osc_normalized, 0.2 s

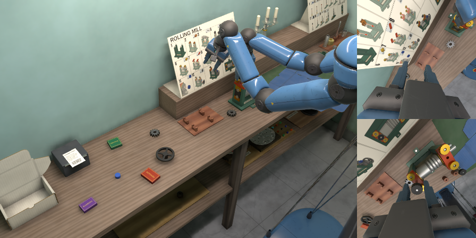R 664 -13 180, 0 0 -100, -50 -86 0, 37. L 696 176 317, 39 -2 -92, -88 -30 -36, 44. Base. Camera -271 1177 1224, 57 -48 -67, -64 -77 1

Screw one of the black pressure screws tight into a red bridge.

[-0.003, 0.001, 0.001, -0.002, 0.001, 0.639, 0.22, 0.000, 0.000, 0.000, 0.000, 0.000, 0.000, 0.07, 0.000, 0.000, 0.000]
